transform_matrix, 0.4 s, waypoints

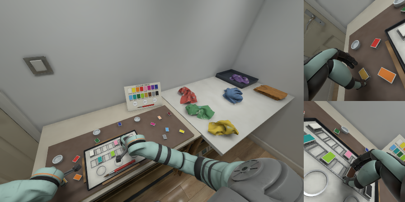R 455 -89 42, 9 13 -99, 100 1 9, 27, tips 13 19 104, 18 59 106, 4 59 105. L 434 196 58, 0 0 -100, -88 -47 0, 41, tips 12 -12 105, 18 -66 106, 3 -66 105. Base. Camera 113 -43 627, 67 -41 -62, -49 -87 4
right matrix: -0.019 0.996 0.088 0.455 0.991 0.007 0.131 -0.089 0.130 0.090 -0.987 0.042; gripper: 0.027; thumb: 0.013 0.019 0.104; index: 0.018 0.059 0.106; middle: 0.004 0.059 0.105
left matrix: 0.467 -0.884 0.000 0.434 -0.884 -0.467 0.004 0.196 -0.003 -0.001 -1.000 0.058; gripper: 0.041; thumb: 0.012 -0.012 0.105; index: 0.018 -0.066 0.106; middle: 0.003 -0.066 0.105
base: 0.000 0.000 0.000

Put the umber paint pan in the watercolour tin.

right matrix: -0.013 1.000 0.012 0.454 0.999 0.013 0.032 -0.089 0.032 0.012 -0.999 0.038; gripper: 0.012; thumb: 0.013 0.025 0.103; index: 0.018 0.054 0.105; middle: 0.004 0.057 0.105
left matrix: 0.468 -0.884 0.002 0.434 -0.884 -0.468 0.003 0.196 -0.002 -0.003 -1.000 0.038; middle: 0.003 -0.067 0.106
